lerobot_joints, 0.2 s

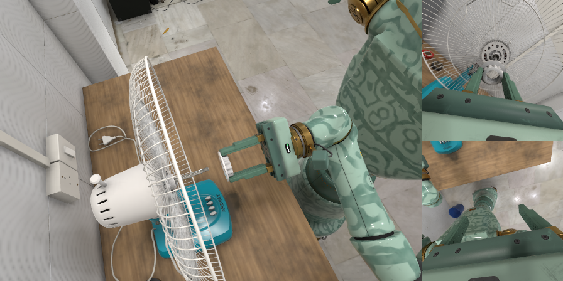R joints 154 44 -94 105 -96 147 -169, 284 -202 505, 0 0 -100, 0 -100 0, 110. L joints 80 20 -79 119 30 -117 153, 553 32 352, 100 -3 -3, 0 -81 59, 42. Torso joints 377. Camera 615 191 782, -9 -45 -89, -94 33 -7
{"right_j1.pos": 153.7, "right_j2.pos": 44.4, "right_j3.pos": -93.8, "right_j4.pos": 105.4, "right_j5.pos": -96.4, "right_j6.pos": 146.8, "right_j7.pos": -168.5, "right_grip.pos": 100, "left_j1.pos": 80.1, "left_j2.pos": 20.1, "left_j3.pos": -78.5, "left_j4.pos": 118.8, "left_j5.pos": 30.1, "left_j6.pos": -116.7, "left_j7.pos": 153.1, "left_grip.pos": 39, "t1.pos": 376.9}

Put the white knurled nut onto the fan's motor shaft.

{"right_j1.pos": 153.7, "right_j2.pos": 44.4, "right_j3.pos": -93.8, "right_j4.pos": 105.4, "right_j5.pos": -96.4, "right_j6.pos": 146.8, "right_j7.pos": -168.5, "right_grip.pos": 100, "left_j1.pos": 78.8, "left_j2.pos": 19.3, "left_j3.pos": -76.9, "left_j4.pos": 118.2, "left_j5.pos": 27.5, "left_j6.pos": -116.7, "left_j7.pos": 152.4, "left_grip.pos": 33, "t1.pos": 376.9}
